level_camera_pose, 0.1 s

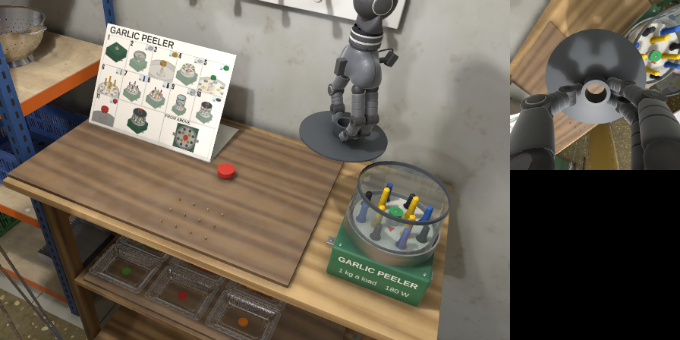R 227 479 769, 0 100 1, 32 1 -95, 37, tips 0 -31 176, 15 29 178, -15 29 178. Camera 752, 4 63 78, 100 -7 0
R557620442500600501532501405037t500500500i500500500m500500500

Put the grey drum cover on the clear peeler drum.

R562613433500600500532500405022t500517495i500488497m500487496
